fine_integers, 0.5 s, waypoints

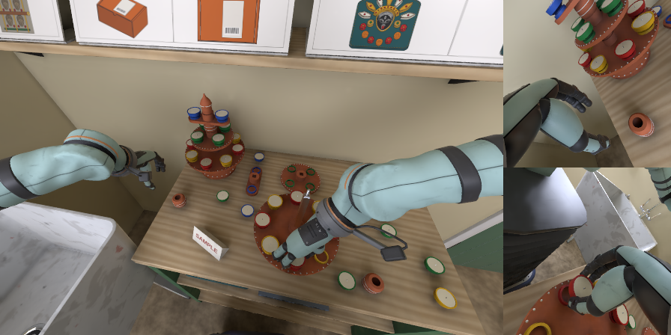R 322 -72 881, 0 0 -100, -34 94 0, 31, tips 13 17 104, 18 61 105, 3 62 105. L 512 287 884, 0 0 -100, -100 -1 0, 49, tips 13 -9 104, 18 -70 106, 3 -70 105. Base. Camera 193 6 1289, 67 5 -74, 6 -100 -1
32223,-7226,88125,-5422,30933,-36,3138,1274,1732,10440,1773,6068,10526,292,6193,10487,51250,28678,88384,-22252,22129,-25,4860,1264,-863,10436,1788,-6981,10555,312,-6984,10517,0,0,0

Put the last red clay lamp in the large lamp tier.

32076,-7461,87375,-5423,30933,-43,1652,1363,2912,10153,1726,5233,10354,316,5780,10388,51266,28684,88373,-22247,22124,-18,4837,1279,-820,10433,1782,-6914,10553,317,-6924,10514,6,6,0
